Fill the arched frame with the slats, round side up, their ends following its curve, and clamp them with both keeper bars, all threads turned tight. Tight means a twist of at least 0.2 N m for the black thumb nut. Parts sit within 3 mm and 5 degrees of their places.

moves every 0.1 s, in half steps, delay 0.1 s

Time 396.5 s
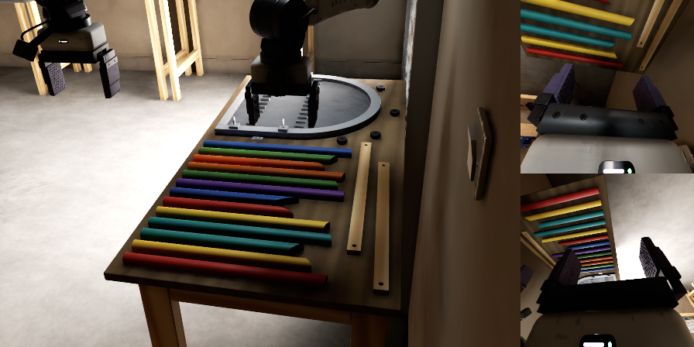C531 R421585465500600500403500523094e346539498 L505604467500600500597500478094e558550529

hold
R500506500 L500506500
R500520500e500518500 L500520500e500518500
R500536500e500536500 L500536500e500536500
R499546502e500546500 L499546502e500544500
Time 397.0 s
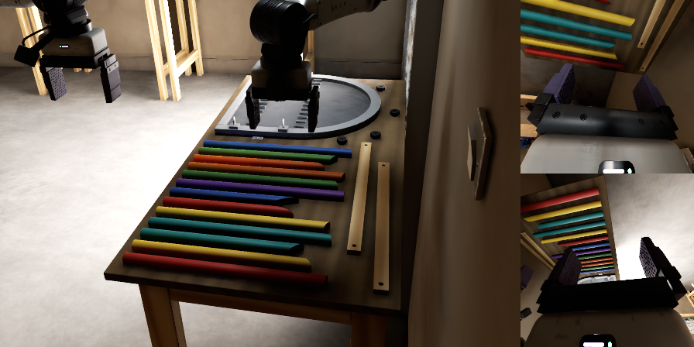C531 R421589465500600500403500523094e346541498 L505608467500600500597500478094e558552529

R500546500e500544500 L500546500e500544500
R500540500e500542500 L500538500e500542500
R500524500e501530498 L500524500e503532499
hold
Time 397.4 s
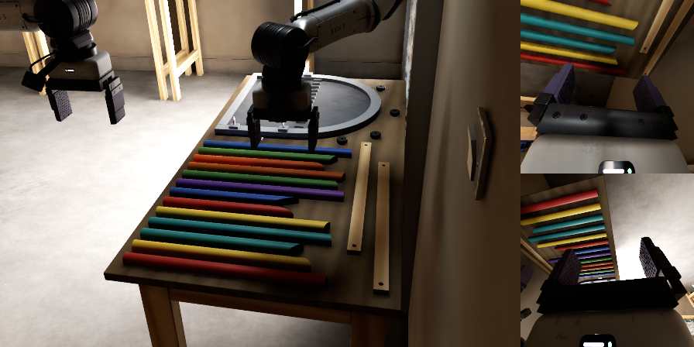C531 R421598465500600500403500523094e346550498 L505617467500600500597500478094e558562529

hold
hold
hold
L500502500
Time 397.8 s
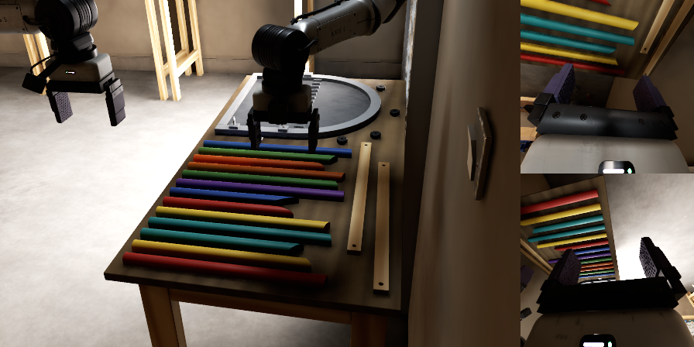C531 R421598465500600500403500523094e346552498 L505617467500600500597500478094e558563529

B497500500
B487500500
B475500500
B471500500
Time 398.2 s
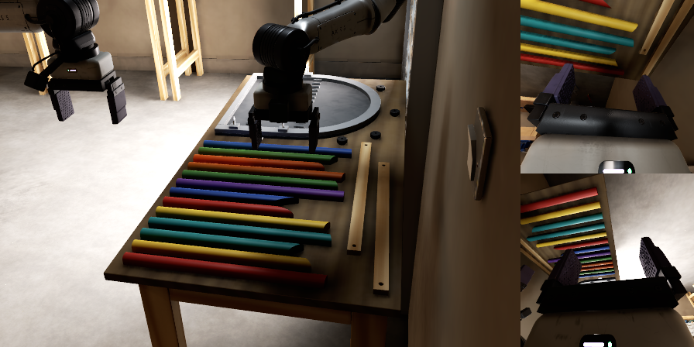C531 R422598468500600500403500523094e347552500 L506617470500600500597500478094e559563531

B478500500
hold
hold
hold
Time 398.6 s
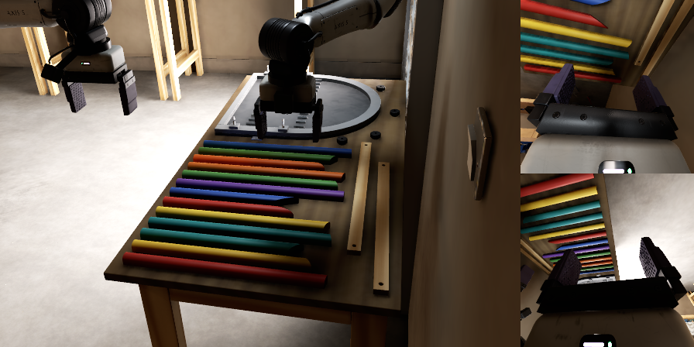C531 R424598476500600500403500523094e349552509 L508618479500600500597500478094e561563540

hold
hold
hold
L483502507500508500460
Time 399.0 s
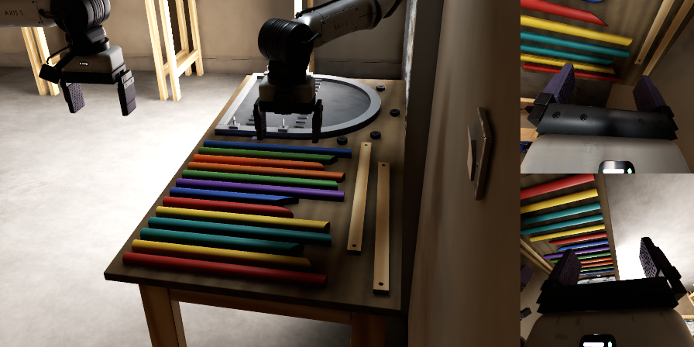C531 R423598475500600500403500523094e349552508 L508617478500600500597500478094e561563540

L465504516500516500460
L447506523500524500460
L436508530500532500500
L431510533500534500460
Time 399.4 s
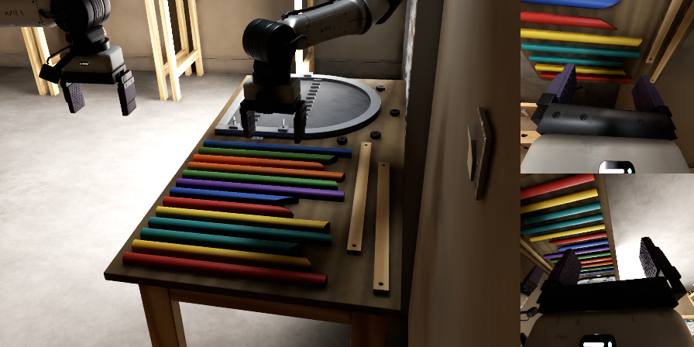C531 R424598475500600500403500523094e349552508 L499618482500600500593500464085e558566539

L429510532500536500460
L431510533500536500460
L435510532500536500468
L442510532500536500500
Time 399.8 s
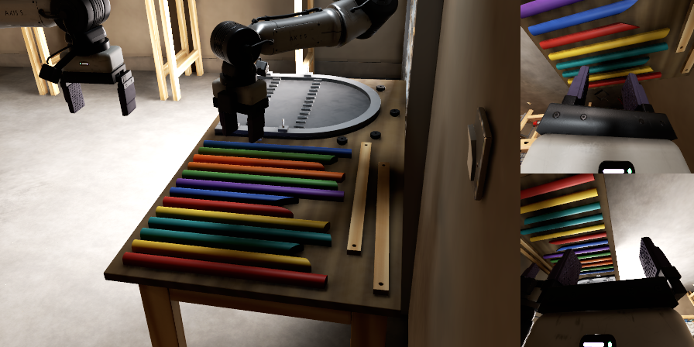C531 R423598475500600500403500523094e349552508 L484621489500600500580499440049e552573536

L444510530502536501500
L449510530502536501500
L452508527499536502500
L459508525499536502500
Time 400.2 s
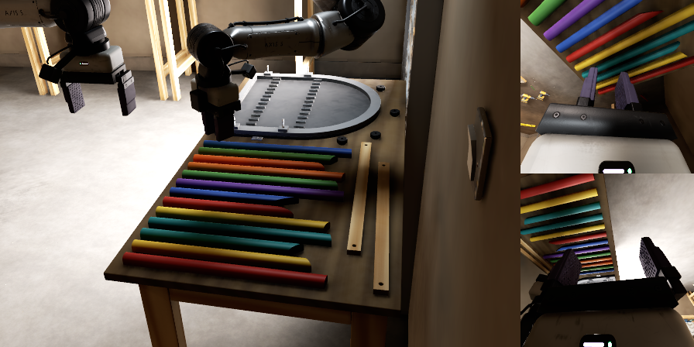C531 R423598475500600500403500523094e349552508 L472623495500600500560500420030e545578533

L465510524500536500500
L472510523500536500500
L478510522500536500500
L490508520500536500500
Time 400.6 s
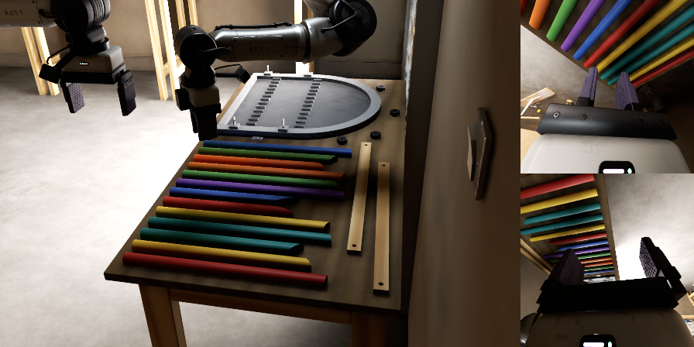C531 R423598475500600500403500523094e349552508 L464625500500600500536500407030e541581531

L499510516500536500500
L508510513500536500500
L513512512500536500500
L512514510500536500500
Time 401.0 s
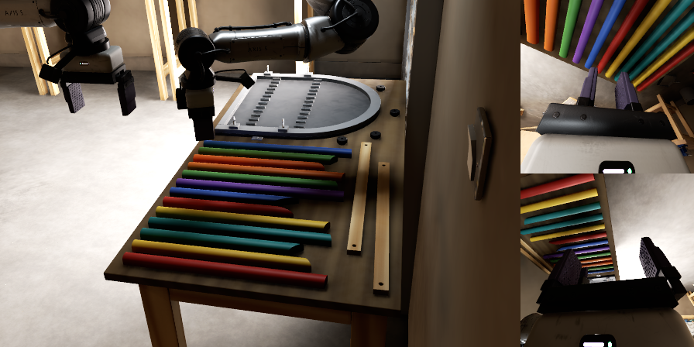C531 R423598475500600500403500523094e349552508 L465627504500600500509500400030e542580530

L512516510500536500500
L512522510502534501500
L512532508502530501500
L510560507500518500500
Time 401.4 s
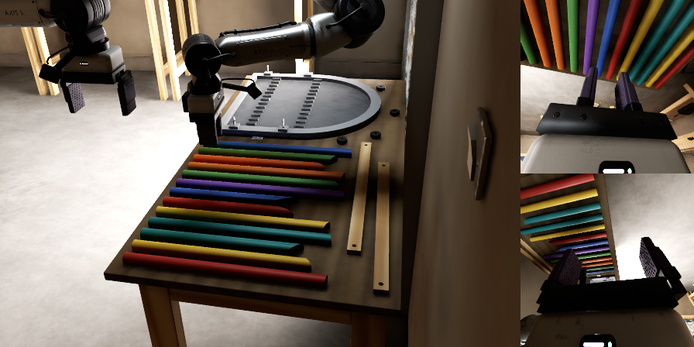C531 R423598475500600500403500523094e349552508 L467632506500600500482500402030e545576529

L508584509
L504576508
L501554503
L501528498
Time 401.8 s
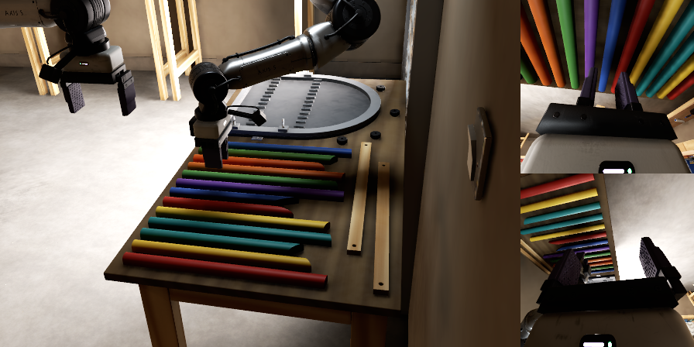C531 R423598475500600500403500523094e349552508 L469647508500600500477500403030e544579532

hold
hold
hold
L508516496
L517534493
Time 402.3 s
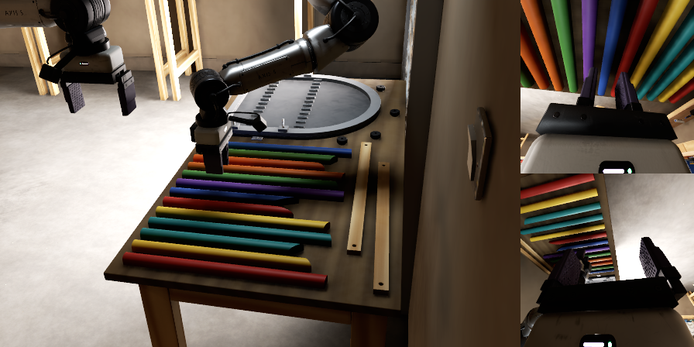C531 R423598475500600500403500523094e349552508 L469649507500600500477500403030e543580533

L519544493
L518548495
L511546497
L504542499
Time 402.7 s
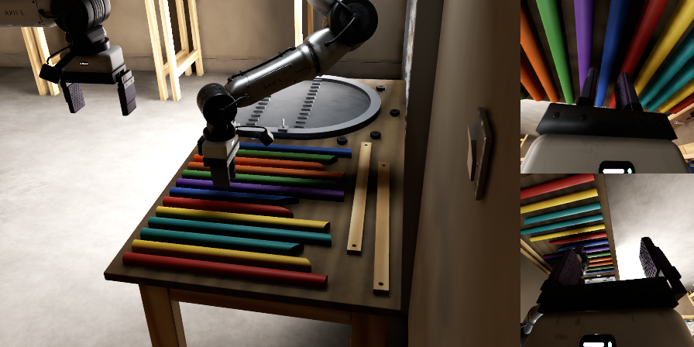C531 R423598475500600500403500523094e349552508 L472658506500600500477500403030e542581534

L500532500
L498520499
L501512498
hold
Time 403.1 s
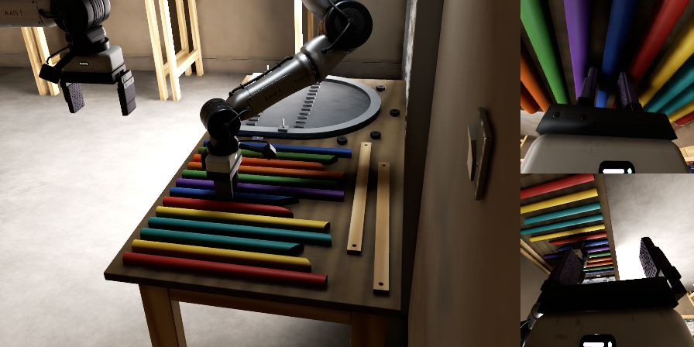C531 R423598475500600500403500523094e349552508 L473666506500600500477500403030e540583535

L500502500
L500500500500498500469
hold
L500500500
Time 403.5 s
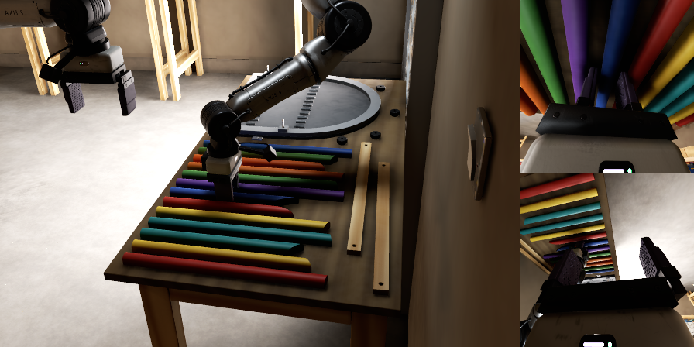C531 R423598475500600500403500523094e349552508 L473667506500600500477500403030e540584535

hold
hold
hold
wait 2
L500478500
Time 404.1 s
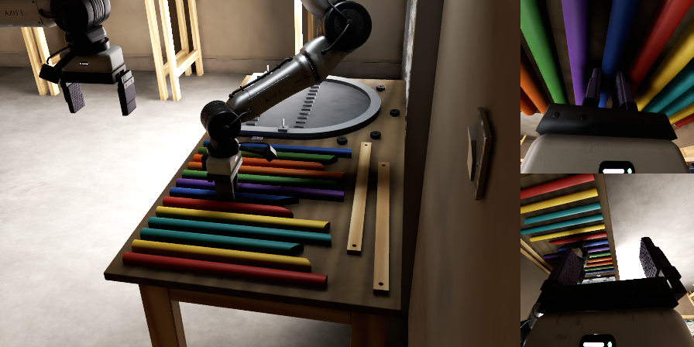C531 R423598475500600500403500523094e349552508 L473667506500600500478500402020e540584535

L499452502
L505428510
L509418524
L520440557498500499500
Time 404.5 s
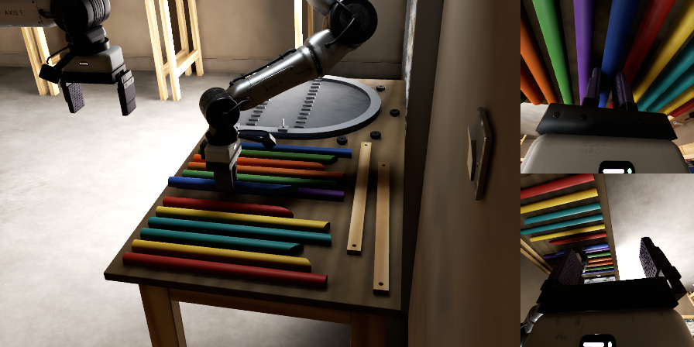C531 R423598475500600500403500523094e349552508 L473657507500600500478500403021e544580535

L527472586494500498500
L532490605494500498500
L534496605494500498500
L534498603494502498500
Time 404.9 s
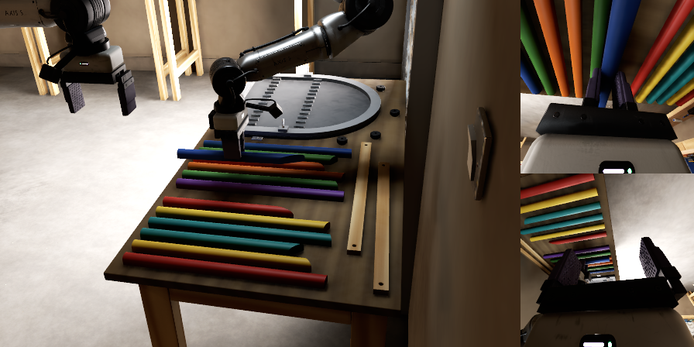C531 R423598475500600500403500523094e349552508 L478648524501600496478497403021e553574542

L532496603496500499500
L532496603496500499500
L534496603494500498500
L534496603494500498500
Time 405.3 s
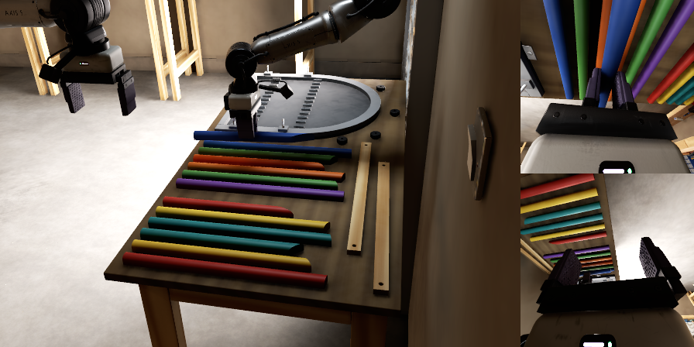C531 R423598475500600500403500523094e349552508 L485648546502600493477493403021e560569554

L532496603494500498500
L532498603494500498500
L534498603496500499500
L532496603496500499500
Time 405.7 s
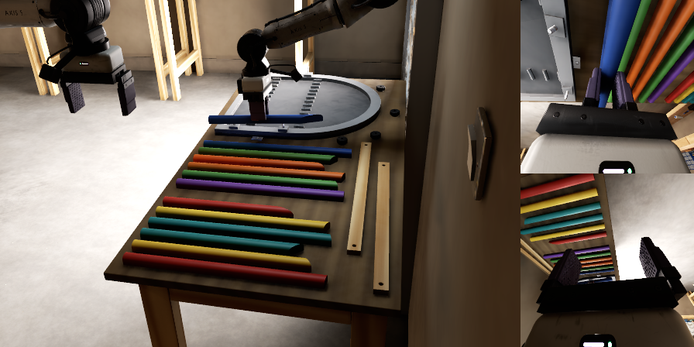C531 R423598475500600500403500523094e349552508 L492647569503599488477489403020e564565565

L532500596494500498500
L525516579
L518532556498500499500
L509542530498500499500
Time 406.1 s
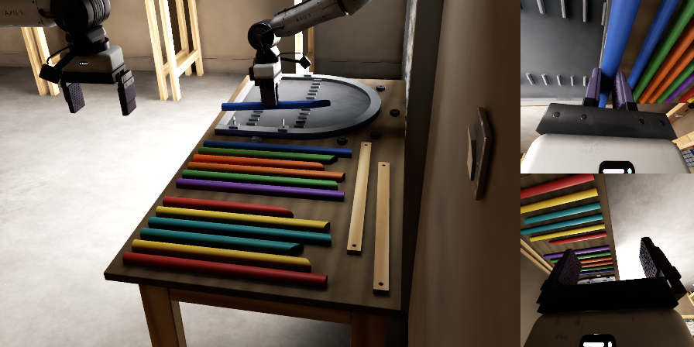C531 R424598476500600500403500523094e349552508 L499648590504599484477486404020e565562575

L503544509
L500528500
L501510498
hold
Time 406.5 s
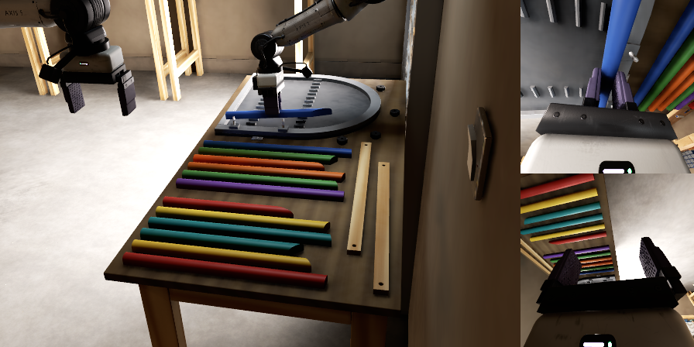C531 R423598475500600500403500523094e349552508 L500656594504599483477485404020e562565579

hold
L500508500
L501516498
L498518499
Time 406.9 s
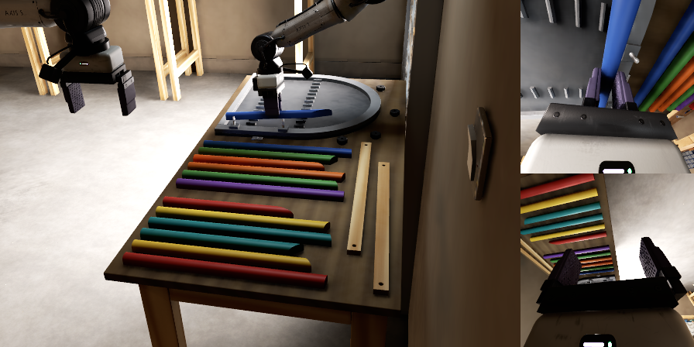C531 R423598475500600500403500523094e349552508 L500657594504599484477485404021e562565579

L497516501
L495512503
L493506502
L493504502
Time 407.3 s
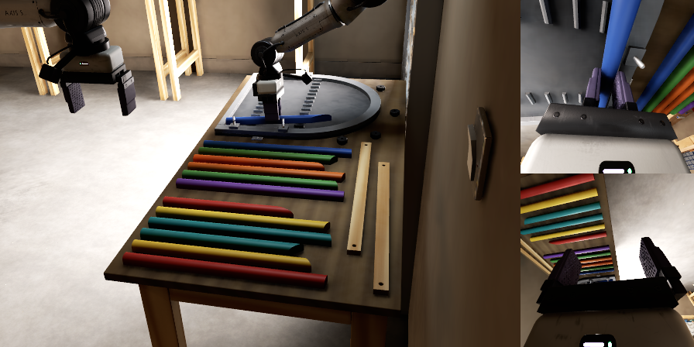C531 R423598475500600500403500523094e349552508 L500661594504599484477485404021e560567579

L496504501501500503500
L496508501502500507500
L496510501501500509500
L497510501501500509500
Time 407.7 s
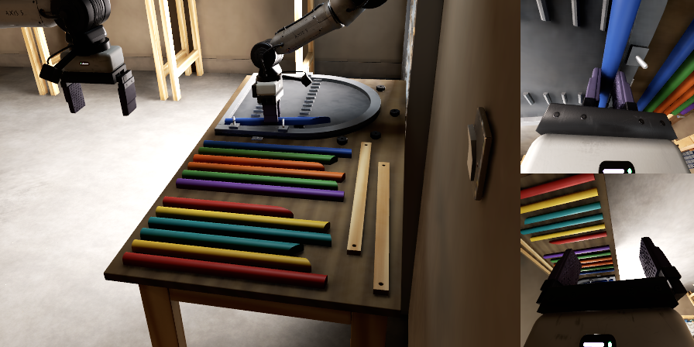C531 R424598475500600500403500523094e349552508 L499662594502599484477485404021e560568579

L497510501504500508510
L497508501503500505503
hold
L499500502
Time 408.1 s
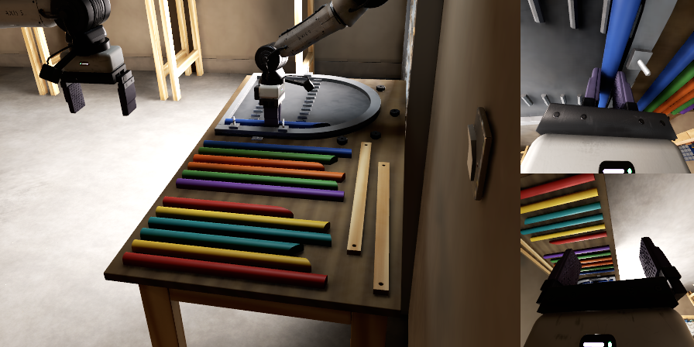C531 R424598475500600500403500523094e349552508 L499664593497599485478485404026e561567578

hold
hold
hold
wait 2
L499480502e507494492
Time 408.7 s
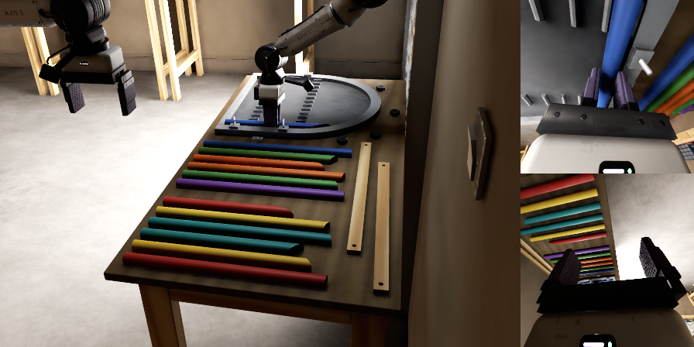C531 R423598475500600500403500523094e349552508 L499664594497599485478485404024e561567578

L500458500500500500507
L495442482
L487436462
L477458434503500499500
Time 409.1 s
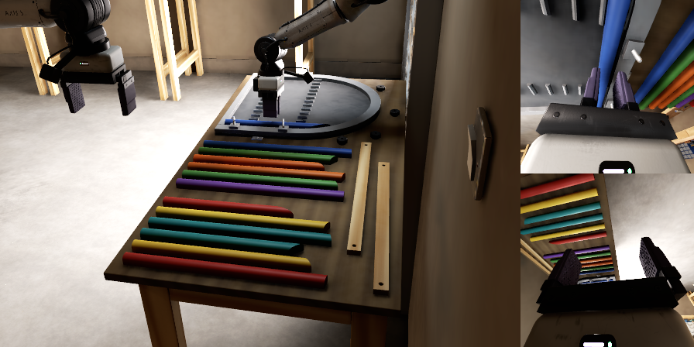C531 R424598475500600500403500523094e349552508 L499656592497599486478485404024e563564576

L469484412504500499500
L462498402504500499500
L465500401504502499500
L464498402504502499500
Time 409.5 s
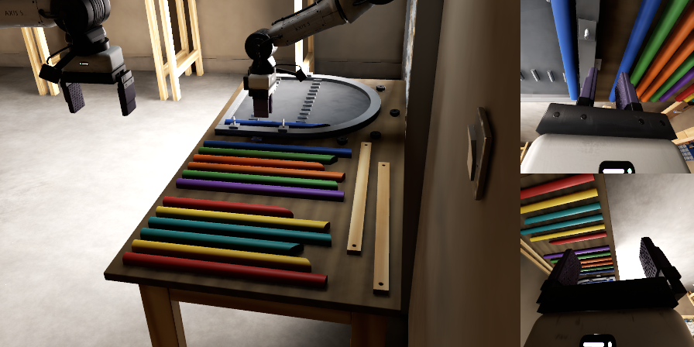C531 R423598475500600500403500523094e349552508 L492650575497599488478488403031e564564568

L466498401504500499500
L464498402504500499500e477522447
L464500402504500499500e473524445
L466500403
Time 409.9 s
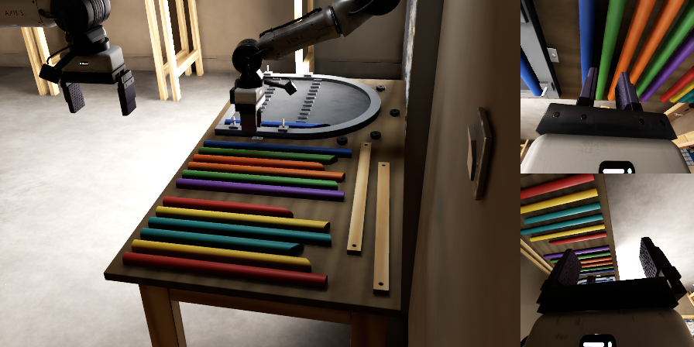C531 R423598475500600500403500523094e349552508 L485650553498600492477492403031e560569557

L466498403504500499500
L466498403505500497500
L465498401
L464500402504500499500
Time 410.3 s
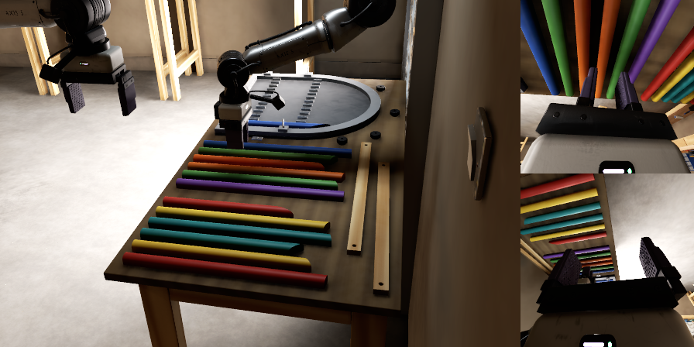C531 R423598475500600500403500523094e349552508 L478649532499600495477495403031e554574546

L466500403504500499500
L468498404504500499500
L468498410
L473498426503500499500
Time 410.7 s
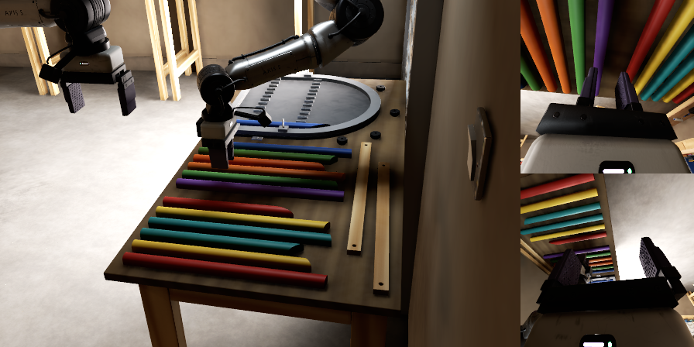C531 R423598475500600500403500523094e349552508 L470649510500600499477499403031e545579534

L480498450
L491500474
hold
hold
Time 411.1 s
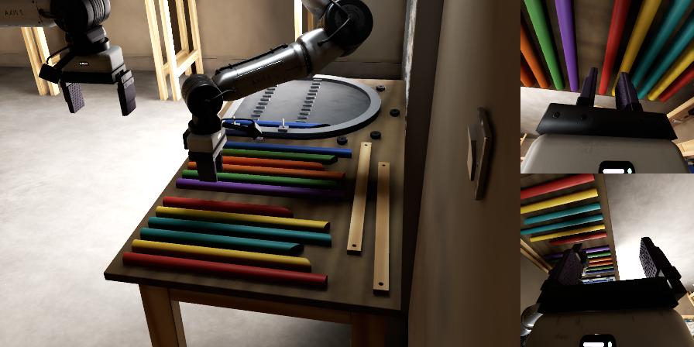C531 R423598475500600500403500523094e349552508 L466649498500600500477500403031e539581528

hold
L510516495
L518534491
L520546490
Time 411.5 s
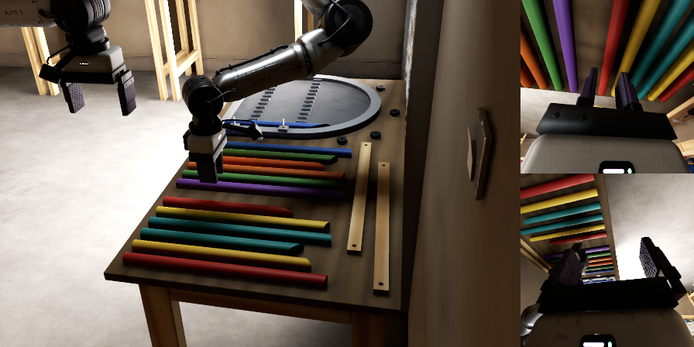C531 R423598475500600500403500523094e349552508 L467650498500600500477500403031e539581528

L518550489
L513548494
L505542497
L500532500
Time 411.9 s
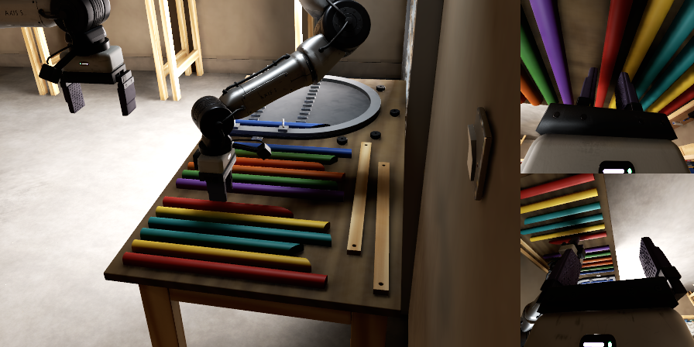C531 R423598475500600500403500523094e349552508 L471661496500600500477500403031e538582529

L499522502
L502512501
L500506500
hold
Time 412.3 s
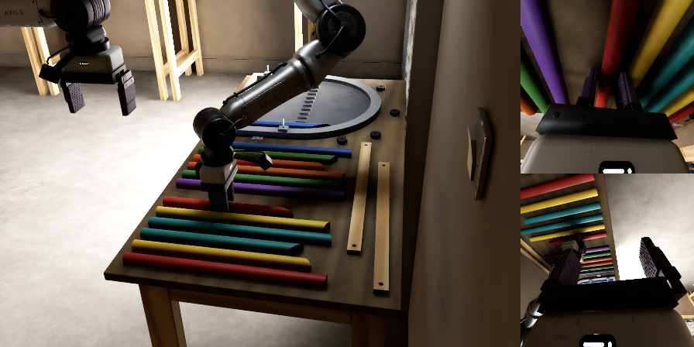C531 R423598475500600500403500523094e349552508 L471666496500600500477500403031e536584530

hold
L500500500500500500469
hold
hold
hold
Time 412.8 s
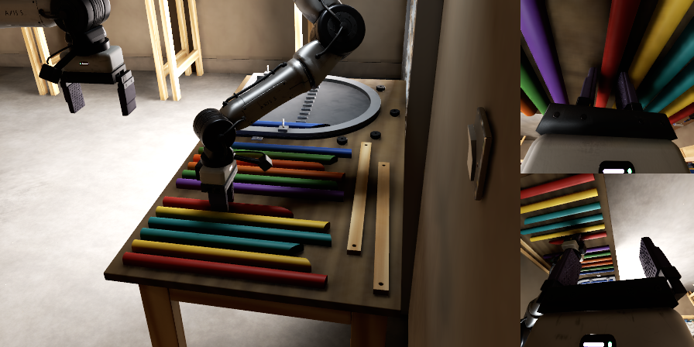C531 R423598475500600500403500523094e349552508 L471667496500600500477500403029e536584530

hold
hold
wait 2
L500478500
L501452503
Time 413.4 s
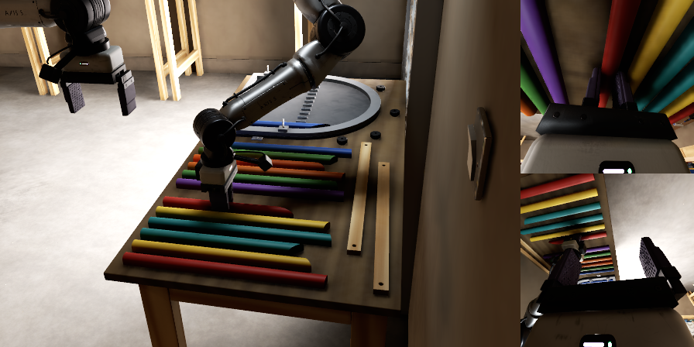C531 R423598475500600500403500523094e349552508 L471667496500600500477500403021e536584530

L505426510
L508416528
L518440562503500499500
L527474593
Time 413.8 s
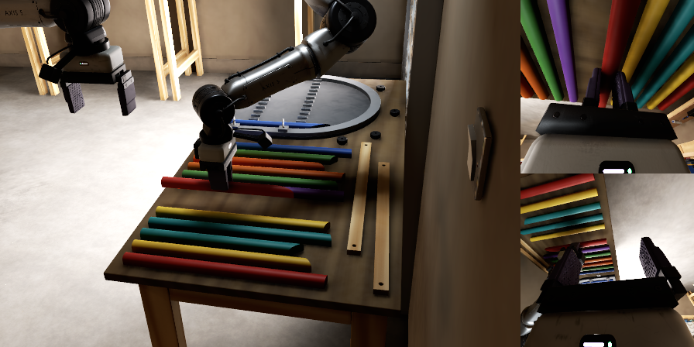C531 R423598475500600500403500523094e349552508 L471652499500600499477499403021e542579530

L529494608503500499500
L530498608503500497500
L530498608503500497500
L531498606503500499500
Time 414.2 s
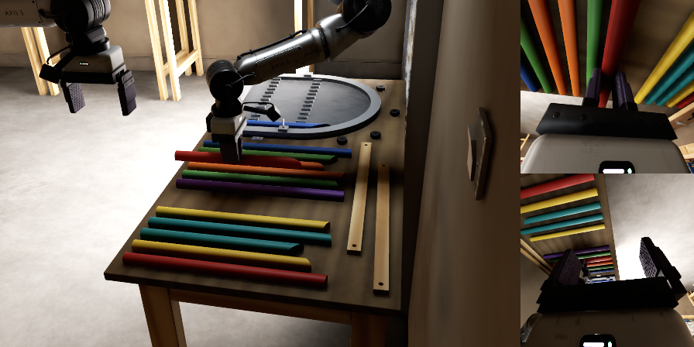C531 R423598475500600500403500523094e349552508 L477649521502600501477501403021e551575539

L530500608504500499500
L529500606
L529498608503500497500
L529498608
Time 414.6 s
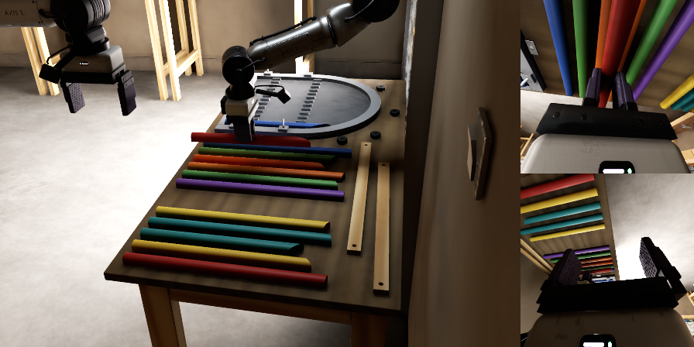C531 R423598475500600500403500523094e349552508 L484648544502600503477504403021e558571549

L529498606503500499500
L531498606503500499500
L531498606503500497500
L530498608
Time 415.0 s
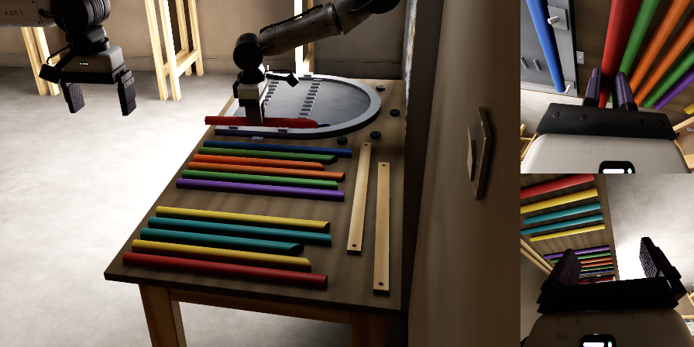C531 R423598475500600500403500523094e349552508 L490648568504600505477506403021e562567560

L529498606503500499500
L531498606503500497500
L529498608e504490541
L529498608503500499500
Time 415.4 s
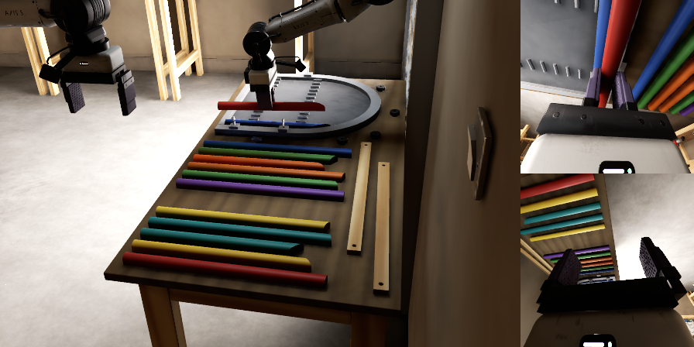C531 R423598475500600500403500523094e349552508 L497648592506600507478508403021e564564571

L529496606503498499500
L531496606503498497500
L530498608
L529498606503500499500
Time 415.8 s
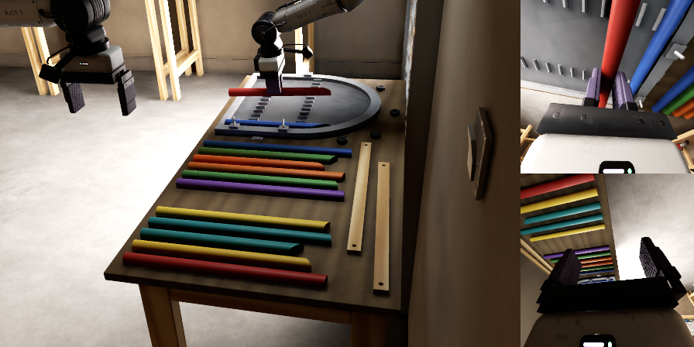C531 R423598475500600500403500523094e349552508 L503647615507599508479510403021e564561581

L531496606
L530496608503500499500e487498548
L529498606503500497500e483502547
L527498605503500497500e480500550
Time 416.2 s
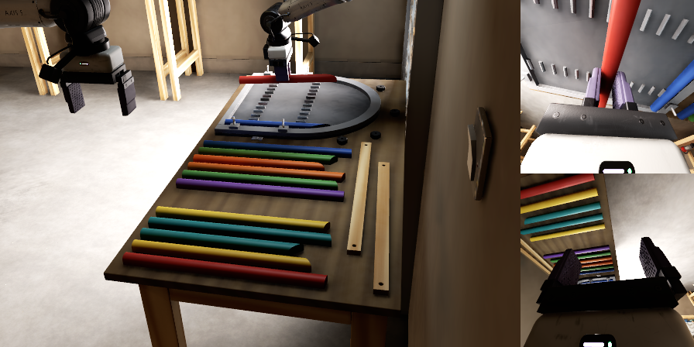C531 R423598475500600500403500523094e349552508 L509647639508599510479511403021e562560592

L529496606503500497500
L531496606
L530498604503500499500
L526504596505500497500
